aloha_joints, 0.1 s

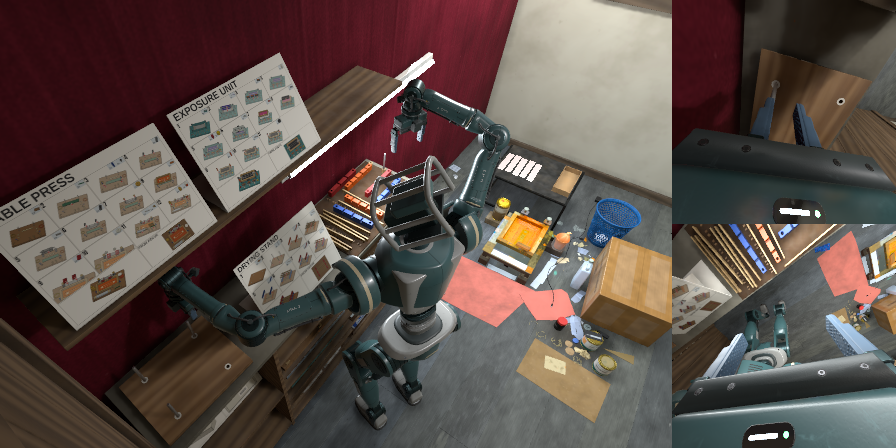R joints 163 35 -130 85 -38 108 -143, 373 -238 498, 0 0 -100, 0 -100 0, 110. L joints 86 86 -78 63 -93 97 -93, 359 671 183, 1 -1 -100, -94 -34 -1, 28. Torso joints 428. Base. Camera -529 641 1430, 57 -36 -74, -54 -84 -1
[1.504, 1.503, -1.360, 1.101, -1.626, 1.692, -1.632, 0.25, 2.841, 0.618, -2.266, 1.478, -0.658, 1.882, -2.500, 1.00, 0.428, 0.000, 0.000, 0.000]

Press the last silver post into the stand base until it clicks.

[1.491, 1.647, -1.353, 1.439, -1.566, 1.703, -1.432, 0.25, 2.841, 0.614, -2.265, 1.467, -0.657, 1.888, -2.503, 1.00, 0.425, 0.000, 0.000, 0.000]
